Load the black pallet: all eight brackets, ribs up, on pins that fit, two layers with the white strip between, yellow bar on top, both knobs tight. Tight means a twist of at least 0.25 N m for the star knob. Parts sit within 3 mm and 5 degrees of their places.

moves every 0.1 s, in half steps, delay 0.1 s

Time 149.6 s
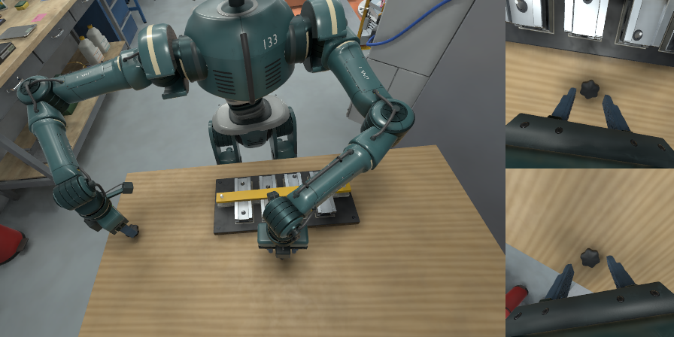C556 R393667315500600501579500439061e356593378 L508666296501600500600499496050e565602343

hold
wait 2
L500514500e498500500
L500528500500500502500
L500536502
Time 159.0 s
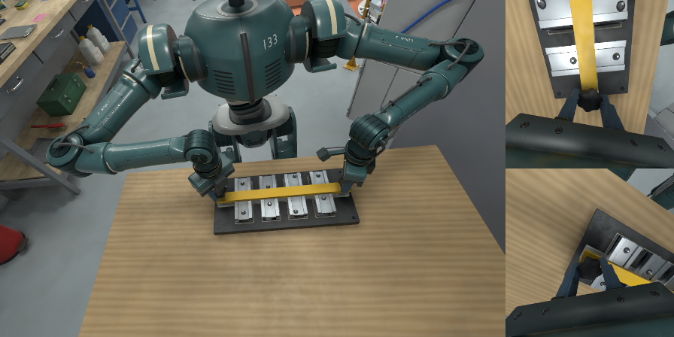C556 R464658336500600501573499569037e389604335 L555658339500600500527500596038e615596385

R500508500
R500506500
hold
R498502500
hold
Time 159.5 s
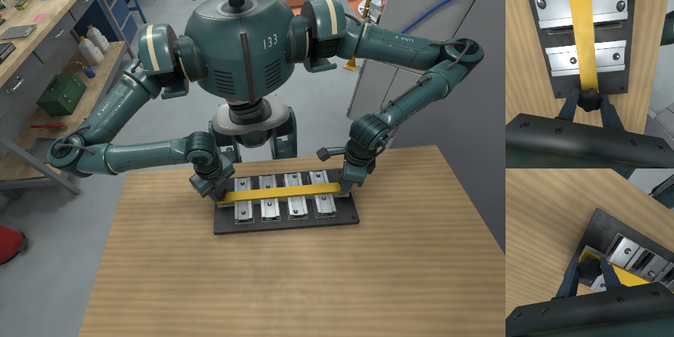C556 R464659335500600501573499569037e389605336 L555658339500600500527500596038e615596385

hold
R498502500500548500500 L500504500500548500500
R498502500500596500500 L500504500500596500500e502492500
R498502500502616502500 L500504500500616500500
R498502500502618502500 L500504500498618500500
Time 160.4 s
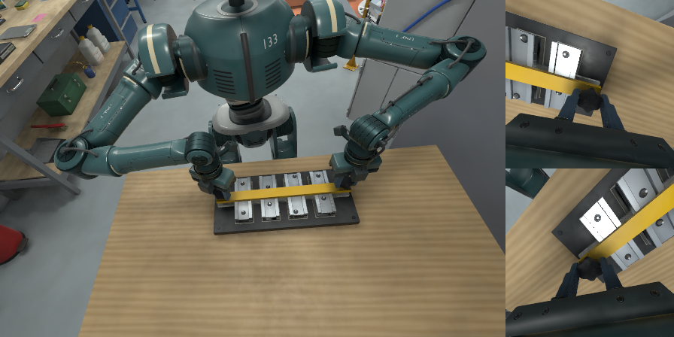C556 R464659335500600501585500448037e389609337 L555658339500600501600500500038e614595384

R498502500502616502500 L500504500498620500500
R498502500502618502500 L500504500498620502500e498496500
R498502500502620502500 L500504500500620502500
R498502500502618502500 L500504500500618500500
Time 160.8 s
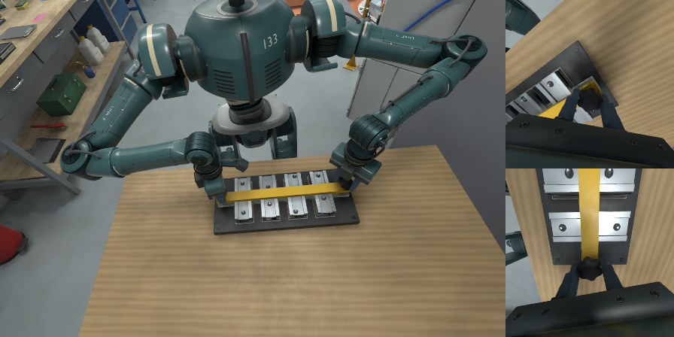C556 R464659335501600501516501401037e389612337 L555658339500600500565500424038e614594384

R498502500502618502500 L500504500498618500500
R498502500502618502500 L500504500500620502500e500494500
R498502500502616502500 L500504500500620500500
R498504500502616500500 L500504500498618500500
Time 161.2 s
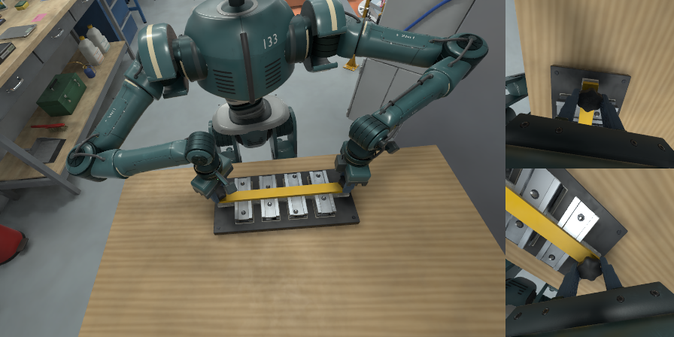C556 R464659335500600501435501424037e390615338 L555658339500600501484501401038e614593384

R498504500502618500500e502510504 L500504500500618502500
R498504500502618500500e498496500 L500504500500618502500
R498504500502616500500e498492498 L500504500498618502500
R498504500502618500500 L500504500498620502500e498494500
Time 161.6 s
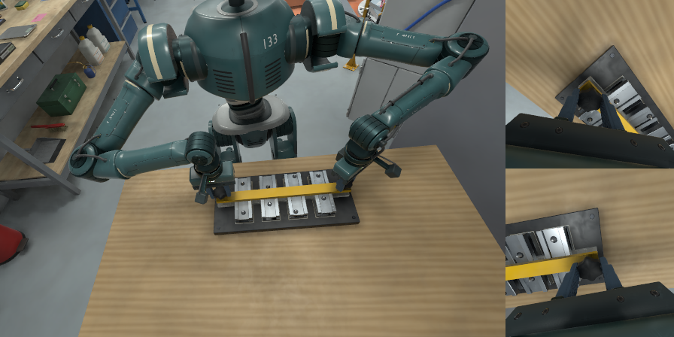C556 R464659335500600501400500499037e390617339 L555659340501600501415501447038e614593384

R498502500502618500500e500502502 L500504500498620502500
R498502500502618500500e498496500 L500504500500618502500
R498502500502616500500 L500504500500616502500
R498502500502608500500 L500504500500610502500
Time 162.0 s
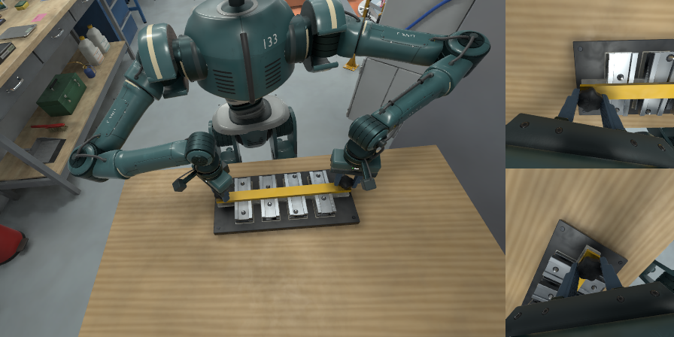C556 R464659335500600501443499582037e390617339 L555659339501600500409501540038e614592383

R498502500502570500500 L500504500500572502500
hold
hold
R498502500502500500500
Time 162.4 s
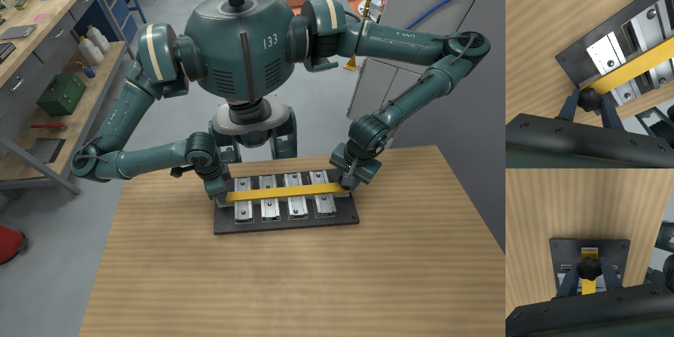C556 R464659335500600501470499596037e390618339 L555659339501600500426500567038e614592383

hold
R500500500500500500500 L500500500500500500500
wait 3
R500500500500500500514 L500500500500500500514
R500500500500500500511 L500500500500500500511
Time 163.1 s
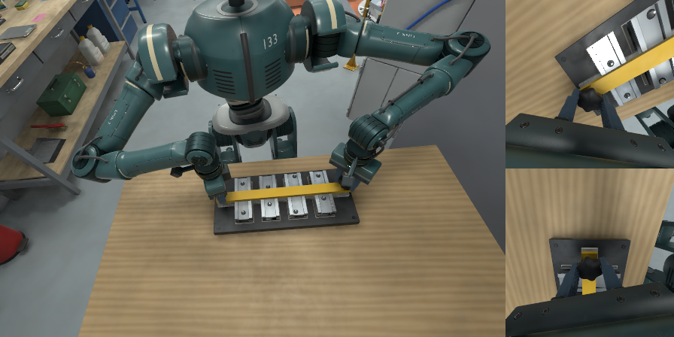C556 R464659335500600501471499596037e390618339 L555659339501600500426500567038e614592384

hold
hold
R500500500500496500500 L500500500500498500500
R500502500502460500500 L500502500500462502500
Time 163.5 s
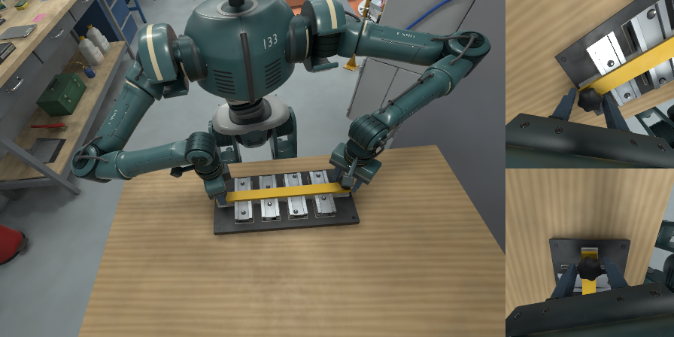C556 R464659335500600501471499596048e390618339 L555659339501600500426500567049e614592384

R498502500502414500500 L500504500500416502500
R498502500500388500500 L500504500502388500500
R500500500500382498500 L500500500502382500500e498500498
R500500500500382498500 L500500500500380500500
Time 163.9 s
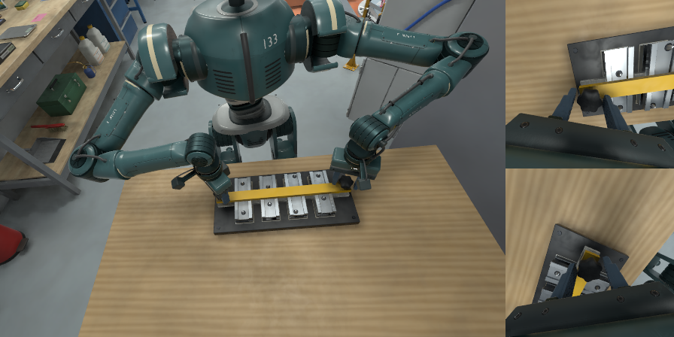C556 R464660335500600501427499568048e390617339 L555659339500600500402500522049e614593384

R500500500500382498500 L500500500500382500500
R500500500500382500500 L500500500502382500500
R500500500500380500500 L500500500502380500500
R500500500500380498500 L500500500500380500500e500498500
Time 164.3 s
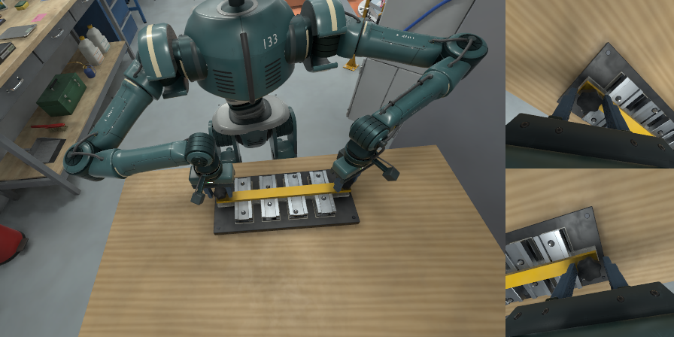C556 R464659335500600501401500489048e389614338 L555659339500600500420500440049e614594384

R500500500500382498500e496480496 L500500500500382498500
R500500500500382498500 L500500500502382500500
R500500500500382500500 L500500500502382500500
R500500500500382500500 L500500500500382500500
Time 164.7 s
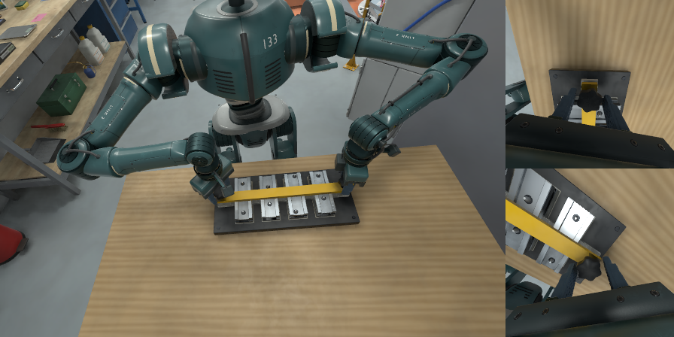C556 R464659335500600501445501416048e389610337 L555659339500600500495500400049e614594384

R502500500500380498500 L500500500500382500500
R500500500500382498500 L500500500500382500500
R500500500500382498500 L500500500502380500500e498500498
R500500500500382500500 L500500500502380500500
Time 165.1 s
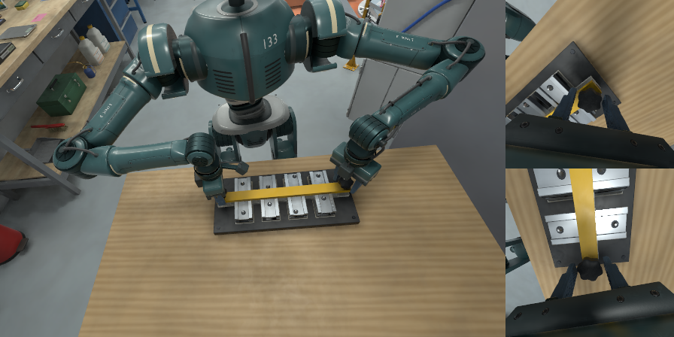C556 R464660335500600501529501404048e389608336 L555659339500600500573500432049e615596385

R500500500500382500500 L500500500500382500500
R500500500500380500500 L500502500500382500500
R500500500500382500500 L500500500500382500500e500502500
R500500500500382500500e498484496 L500500500502380500500
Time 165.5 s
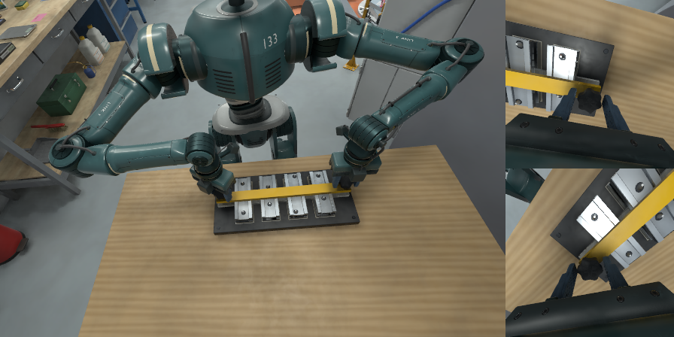C556 R464660335500600501592501460048e389605336 L555659339500600500599500513049e614597385

R500500500500382498500 L500500500500382500500
R500500500502380498500 L500500500500382500500
R500500500500384500500 L500500500500384500500
R500500500500420500500 L500500500500420502500e498498500
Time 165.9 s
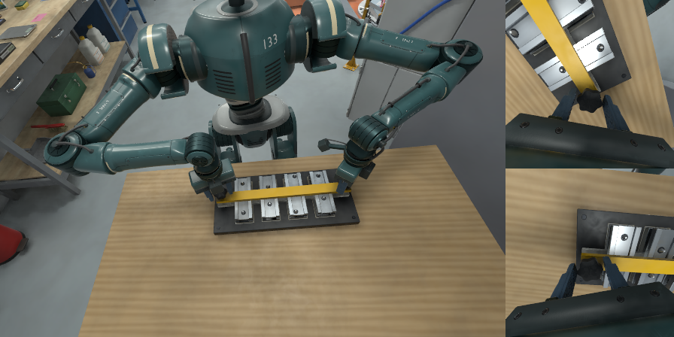C556 R464660336500600502589499545048e388603335 L555659339501600500554500584049e614597385

L500500500500468502500
R500500500500494500500 L500500500500494500500
hold
hold
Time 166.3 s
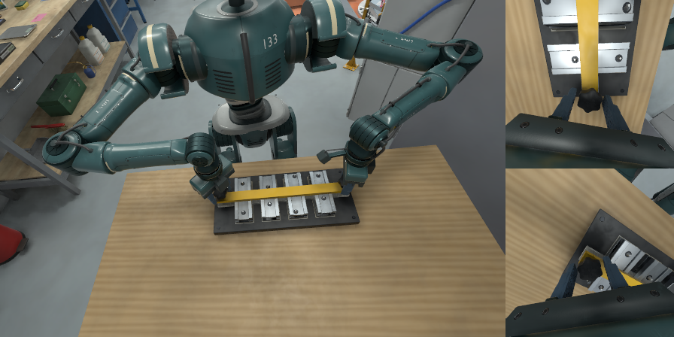C556 R464660336500600502568499574048e389602335 L556659339500600500521500598049e614597385

R500500500500500500477 L500500500500500500477
hold
hold
hold
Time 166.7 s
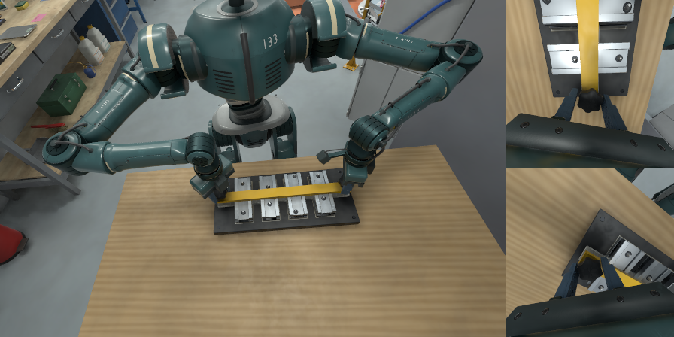C556 R464660336500600502568499574039e389602335 L555659339500600500521500598039e614597385

R500500500500504500500 L500500500500504500500
R500500500500540500500 L500500500500540500500
R500500500500586500500 L500500500500586500500
R500500498500612502500e500506500 L500500500500612500500
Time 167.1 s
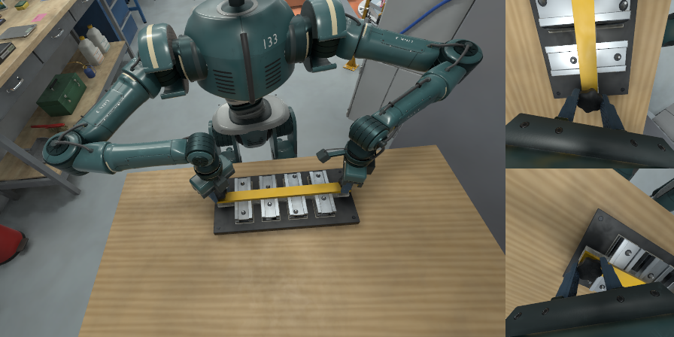C556 R464660336500600501581499558037e388603335 L555659339500600500540500592038e614597385

R500500498500618502500 L500500500500618500500
R498500498500618502500 L500500500498618500500
R498500498500618502500 L500500500498618500500e498492498
R498500498500618502500 L500500500500618500500
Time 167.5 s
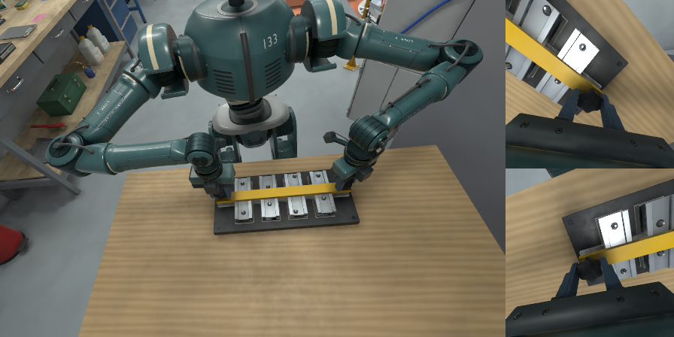C556 R464660336501600501599500487037e388604336 L555659339500600500592499540038e614597384

R498500500500620502500 L500500500500620500500
R498500500502620502500 L500500500498620502500
R498500500502620502500e502506500 L500500500498620502500e502492502
R498500500502618502500 L500500500500618502500
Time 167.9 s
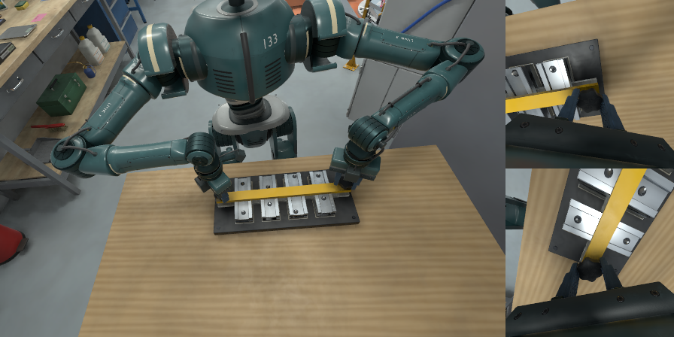C556 R464660336501600501554500416037e388607336 L555659339501600500589500455038e614596384

R498500500502618502500 L500500500500618500500
R498500500502620502500 L500500500500618500500
R498500500502620502500 L500500500500620500500e502492500
R498500502502618502500 L500500500500620502500
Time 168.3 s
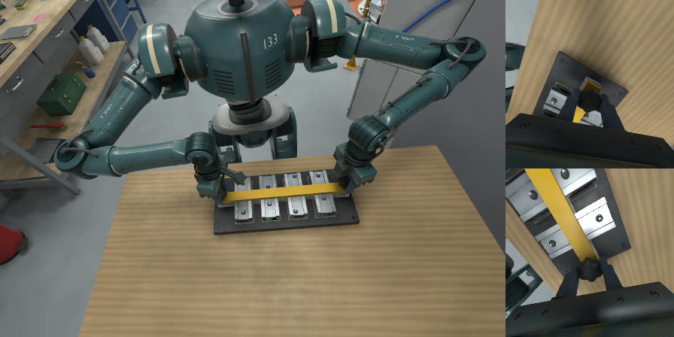C556 R464660335501600500470500404037e389609337 L555659339501600500523500403038e614595384

R498500502502618500500 L500500500500620502500
R498500502502618500500 L500500500498618502500
R498500502502620500500e500510504 L500500500498618500500e500492500
R498500502502620500500 L500500498498618500500
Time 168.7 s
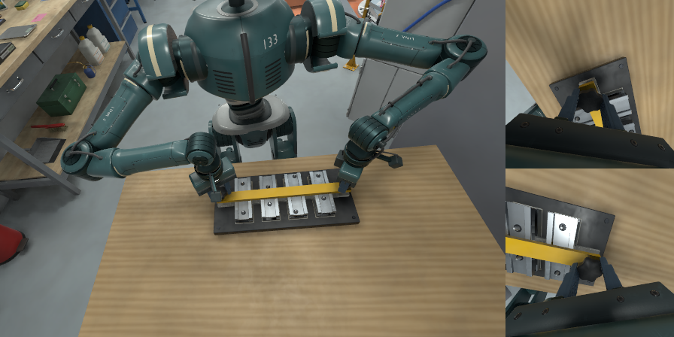C556 R464660335500600500408500461037e389613338 L555659340500600501440501420038e614594384

R498500502502620500500 L500500498500620502500
R498500502502618500500 L500500498500618502500
R500500502502618500500 L500500498498618502500
R500500502502618500500 L500500498498618502500e502490502
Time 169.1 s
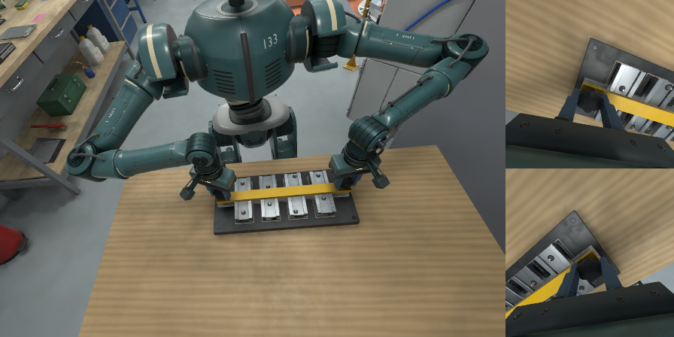C556 R464660335500600501411499546037e390616338 L555659340501600501400501494038e614593383

R500500502502614500500 L500500498500616502500
R500500502500578500500 L500500498500580502500
R500500500500534500500 L500500498500534502500
hold
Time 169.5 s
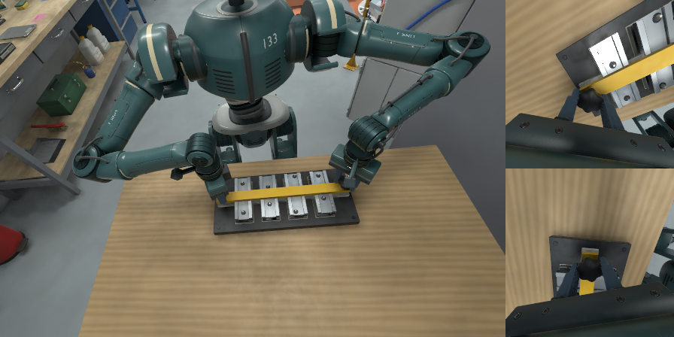C556 R464660335500600501467499594037e390619340 L555659340501600500424500565038e614592383

hold
R500500500500500500514 L500500500500500502514
R500500500500500500511 L500500500500500502511
hold
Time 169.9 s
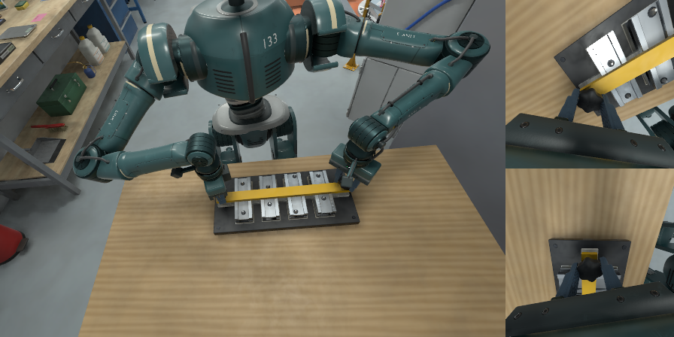C556 R464660335500600501470499595039e390619340 L555659340501600500426500568039e614592383

hold
R500500500500496500500 L500500500500496500500
R500500500500460498500 L500500500500460500500
R500500500502416498500 L498500500500414500500
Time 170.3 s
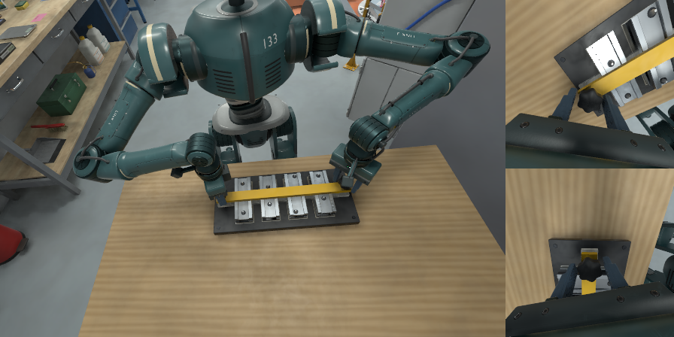C556 R464660335500600501469499595048e390619340 L556659339500600500426500567049e614592384

R500500500500390500500e495478491 L500500500500388500500
R500500500500382500500 L500500500500384500500e500500500
R500498500500380500500 L500500500500382500500
R500500500500380498500 L500498500502380500500
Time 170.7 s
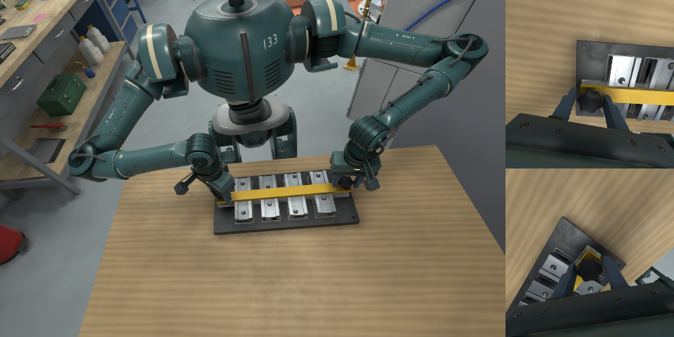C556 R464660335500600501414499551048e390616338 L556659339500600500400500501049e614593384

R500500500500382498500 L500500500502382500500
R500500500500382500500 L500500500500380500500e502502502
R500500500500382500500 L500500500500382500500
R500500500500382498500 L500500500500382500500
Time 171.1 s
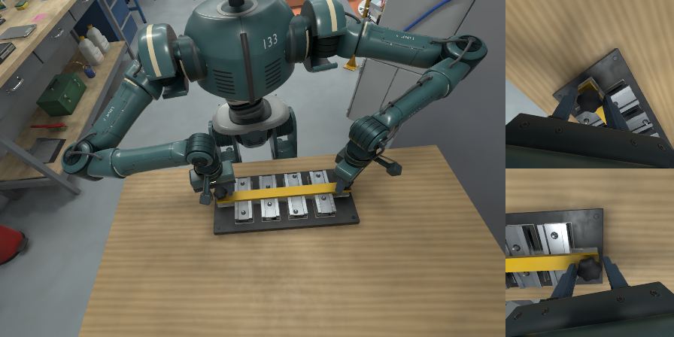C556 R464660335500600501410500457048e389612337 L555659339500600500444500417049e614594384

R500500500500382498500 L500500500502382500500
R500500500500382500500 L500500500502382500500e500502500
R500500500500380500500 L500500500500380500500
R500500500500382498500 L500500500500382500500
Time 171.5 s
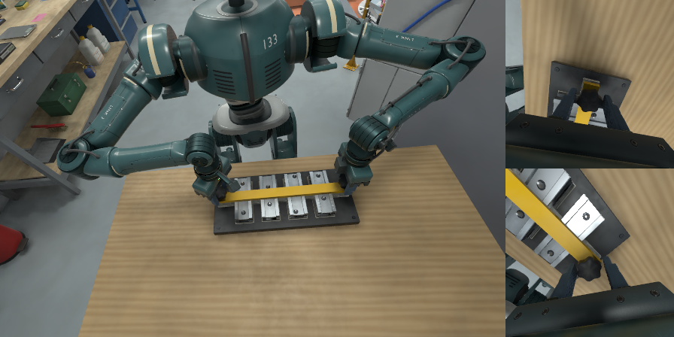C556 R464660335500600501465501406048e389610337 L555659339500600501517500401049e614595384

R500500500500382498500 L500500500502382500500e498500498
R500500500500382500500 L500500500502382500500
R500500500500382500500e501480494 L500500500500382500500
R500500500500382500500 L500502500500380500500
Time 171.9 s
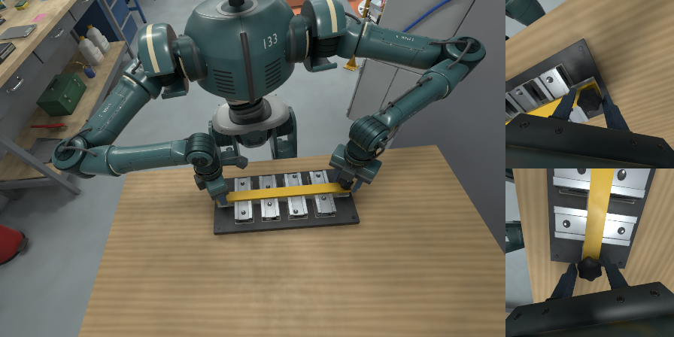C556 R464660335500600501558501419048e389606336 L555659339500600500591500459049e614596384

R500498500500380500500 L500500500502380500500
R500500500500380500500 L500500500502382500500e500502500
R500500500502382498500 L500500500500382500500
R500500500502382498500 L500500500500382500500
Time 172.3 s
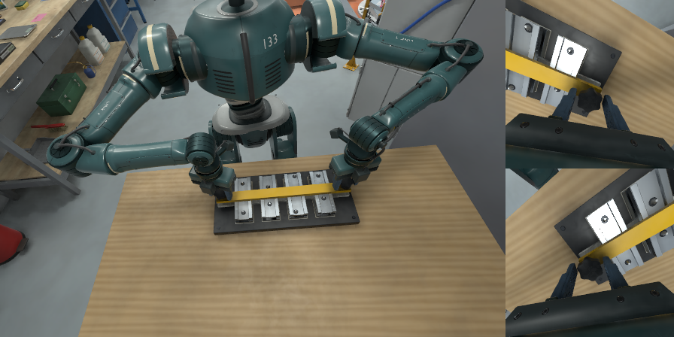C556 R464660335500600501598500482048e389604335 L556659339500600501594500534049e614597384

R500500500500382500500 L500500502500382500500
R500500500498384500500 L500500500500384500500e500500500
R500500500500420500500 L500500500500420500500
R500500500500466500500 L500500500500466500500
